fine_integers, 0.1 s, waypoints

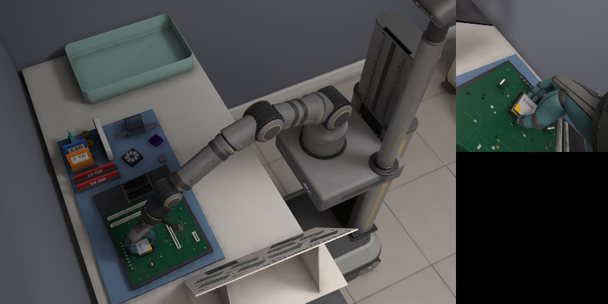R 700 79 45, 1 1 -100, 100 4 1, 36, tips 13 13 104, 20 62 105, 6 61 105. Base. Camera 729 776 1398, -23 -53 -81, -90 43 -2
69974,7890,4461,21700,22679,259,3579,1279,1316,10433,1965,6166,10547,554,6144,10497,0,0,0

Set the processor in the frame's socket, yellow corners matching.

69981,7853,4953,21733,22701,38,2158,1302,1887,10379,2004,6026,10559,501,5813,10429,-1,2,0
